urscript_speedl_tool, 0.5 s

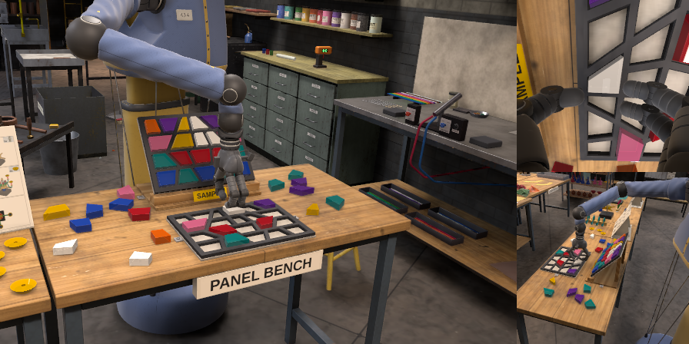R -59 647 1504, 0 100 -2, 48 -2 -88, 46, tips 0 -35 159, 15 34 160, -15 34 161. Base. Camera 693, 2 34 94, 100 -6 0

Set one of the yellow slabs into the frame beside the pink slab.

speedl(in_tool([-0.216, -0.043, -0.036, -0.01, 0.00, -0.05]), a=5)
rq_move(177)
set_thumb([0.000, 0.001, -0.002])
set_index([0.000, 0.000, 0.000])
set_middle([0.000, 0.000, 0.000])
set_base([0.000, 0.000, 0.000])
